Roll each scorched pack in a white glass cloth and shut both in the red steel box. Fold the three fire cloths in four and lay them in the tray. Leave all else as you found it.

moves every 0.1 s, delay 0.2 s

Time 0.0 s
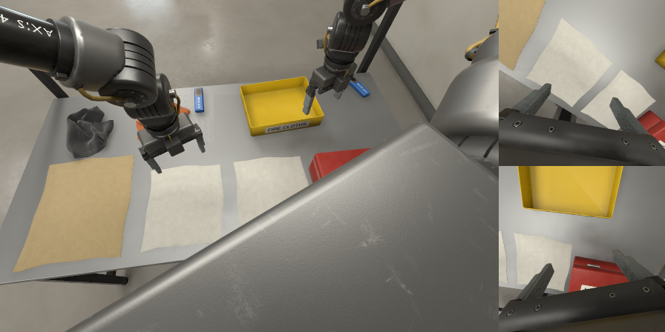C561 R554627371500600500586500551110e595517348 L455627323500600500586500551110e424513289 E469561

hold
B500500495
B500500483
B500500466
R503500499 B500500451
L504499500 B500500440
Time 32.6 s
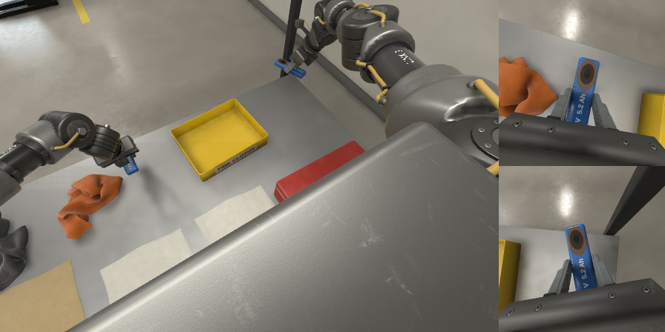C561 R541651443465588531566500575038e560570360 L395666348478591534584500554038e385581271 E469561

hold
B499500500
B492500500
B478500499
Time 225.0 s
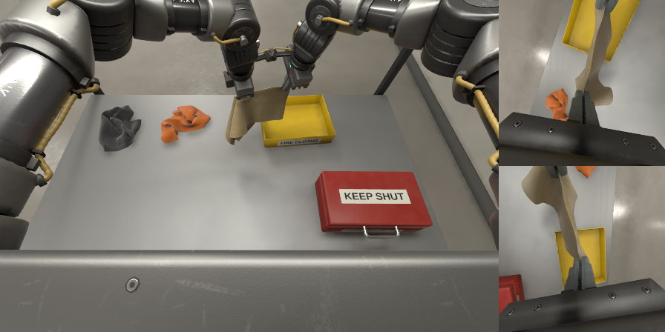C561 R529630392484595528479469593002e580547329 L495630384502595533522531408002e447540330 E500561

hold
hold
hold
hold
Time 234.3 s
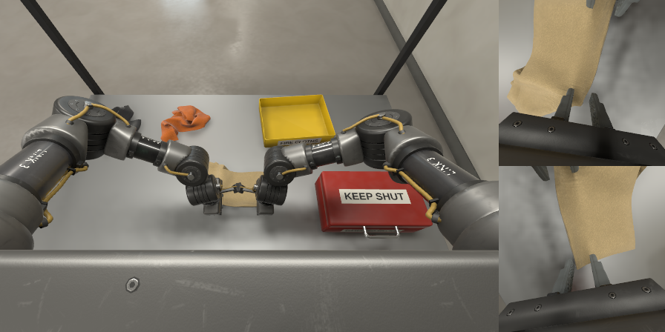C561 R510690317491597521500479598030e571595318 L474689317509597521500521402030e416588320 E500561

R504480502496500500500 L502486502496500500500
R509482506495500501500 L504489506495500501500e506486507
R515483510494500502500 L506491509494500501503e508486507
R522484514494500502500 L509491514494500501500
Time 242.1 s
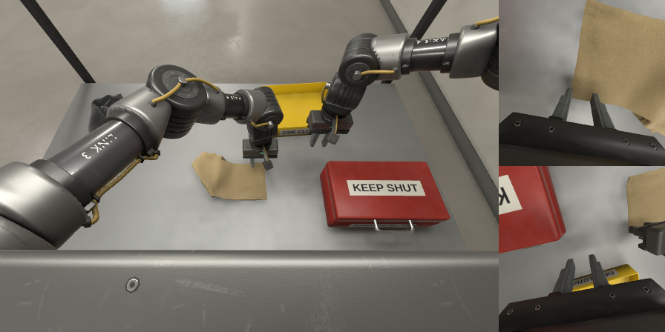C561 R554649349496600500400496500027e602549323 L508681348500600500400500500034e466577321 E500561

hold
L500502500
hold
hold
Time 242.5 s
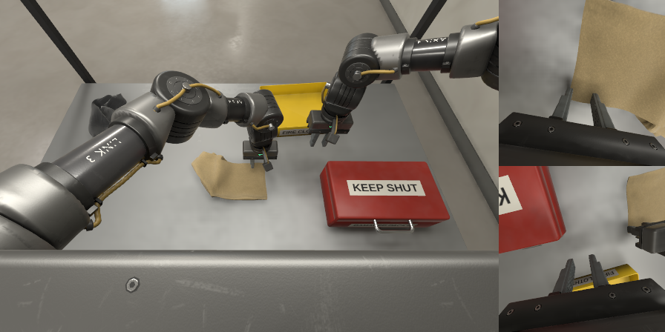C561 R554649349496600500400496500027e602549323 L508682348500600500400500500034e466578321 E500561

L500502500500500500497
hold
hold
hold
L500502500500501499497
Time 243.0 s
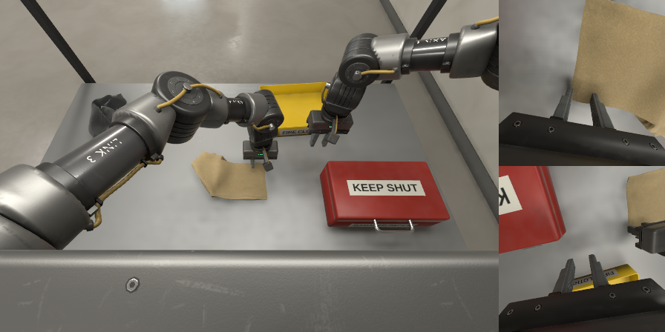C561 R554649349496600500400496500027e602549323 L508682348499600500400499500031e467578321 E500561

hold
L500502500500500499497
hold
L501502500
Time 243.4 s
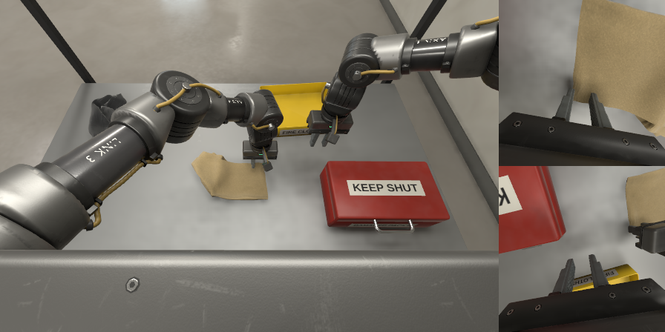C561 R554649349496600500400496500027e602549323 L508682348500600500400500500026e466578321 E500561

hold
L501502500500500500496
hold
hold
hold
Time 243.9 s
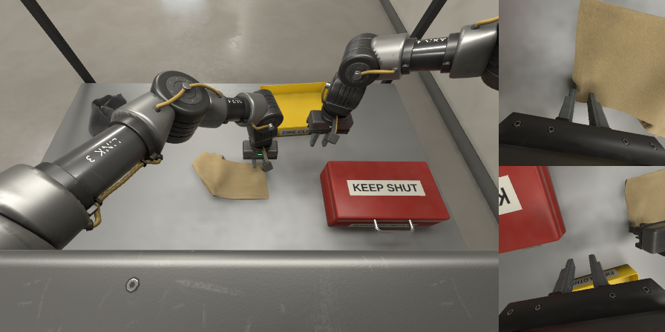C561 R554649349496600500400496500027e602549323 L508682348500600500400500500022e466578321 E500561

L501502500501500500495
hold
hold
hold
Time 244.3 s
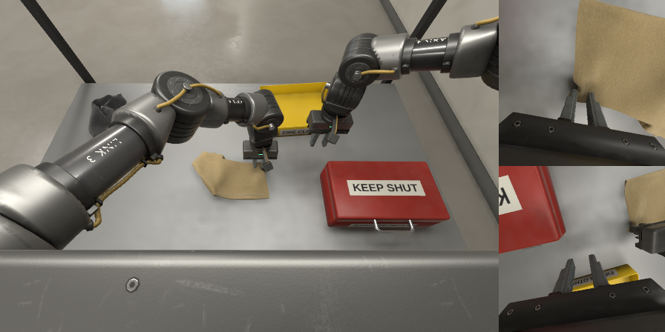C561 R554649349496600500400496500027e602549323 L508682348499600500400499500019e467578321 E500561

L500502500499500499495
hold
hold
R500500500
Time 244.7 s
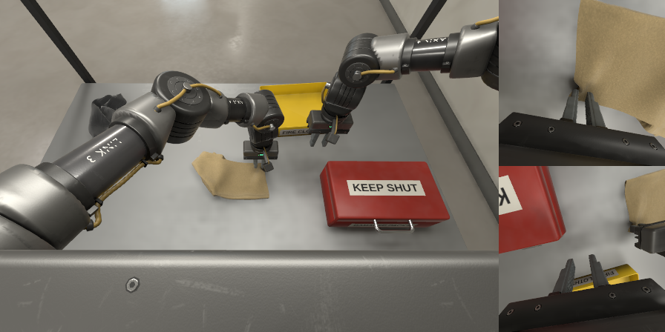C561 R554649349496600500400496500027e602549323 L509682348500600500400500500014e466578321 E500561

L500502500501500500493
L500502500501500500493
L501502499500500500495
L501502499499500500495
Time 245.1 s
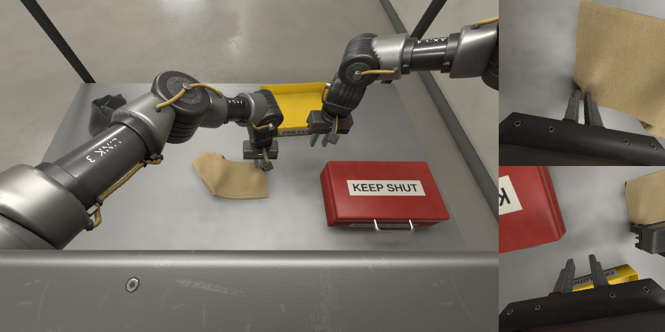C561 R554649349496600500400496500027e602549323 L509682348500600500400500500010e466578321 E500561

hold
hold
L500502500
hold
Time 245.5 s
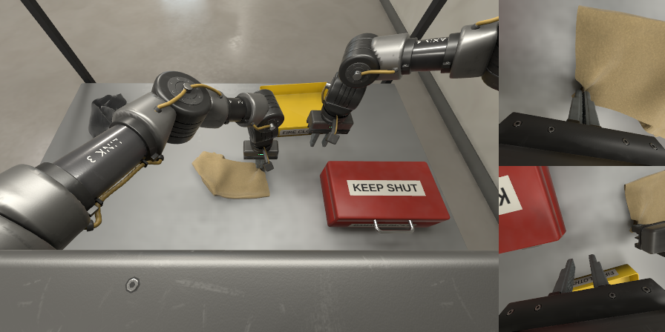C561 R554649349496600500400496500027e602549323 L509682348500600500400500500002e467578320 E500561

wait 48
L500501499
L500498499
L499494499
L499489498
L498486496
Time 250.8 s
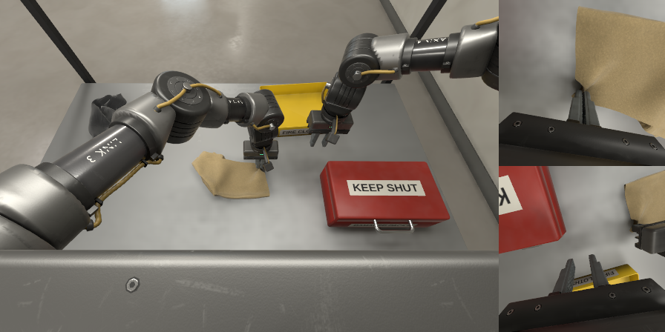C561 R554649349496600500400496500027e602549323 L509682348500600500400500500002e466577321 E500561

L497485494
L496483494501498500500
L494482492500496500500
L492479487500492500500
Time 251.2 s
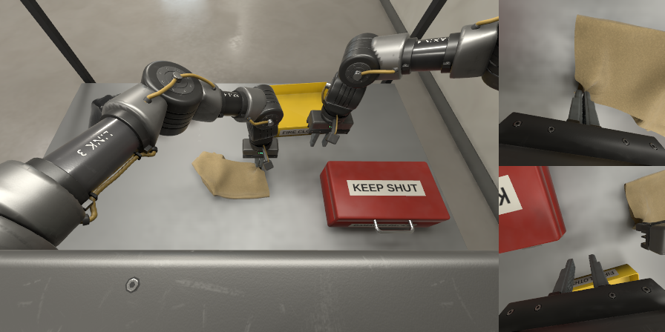C561 R554649349496600500400496500027e602549323 L508676346500600500400500500002e461572324 E500561

L489477482500488500500
L487477478500486500500
L485479477499486500500
L486485477499486500500
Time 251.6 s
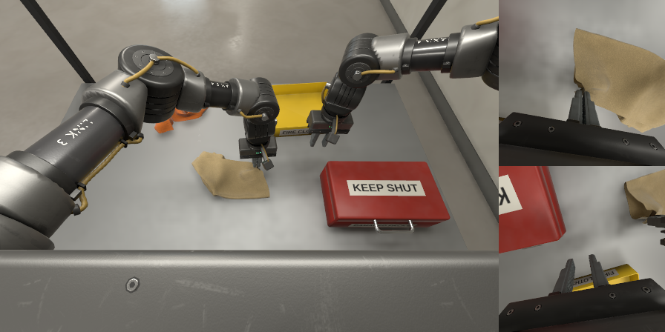C561 R554649349496600500400496500027e602549323 L505669342500600501401500490002e455569326 E500561

L486492478499484500500
L487497479500483500500
L487498480500482500500
L487498480500482500500e488499501
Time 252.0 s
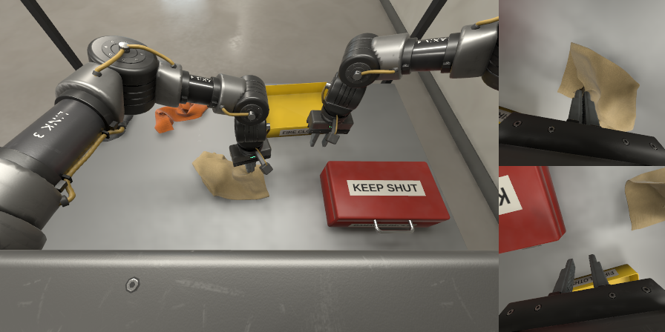C561 R554649349496600500400496500027e602549323 L499662332500600500406500467002e444567329 E500561

L487498480499482500500e490494502
L487499480499482500500e491497501
L487500480499481500500e490502500
L487499481500482500500e490497501
